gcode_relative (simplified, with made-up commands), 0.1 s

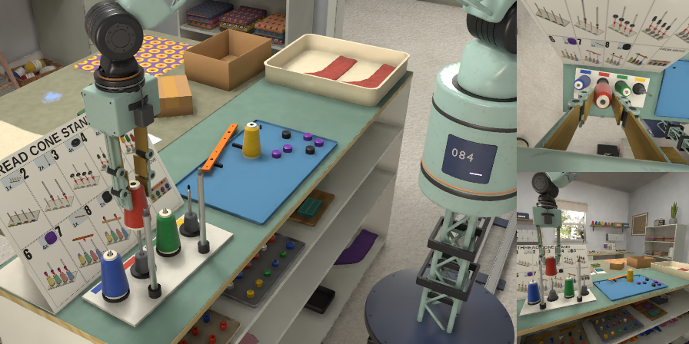R 833 -525 226, 0 0 -100, -100 4 0, 44. Base. Camera 1592 202 931, -73 -42 -54, -50 87 1

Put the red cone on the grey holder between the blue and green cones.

G91 G1 X0.5 Y-0.7 Z-7.1 A0.0 B0.0 C0.0 S39.7
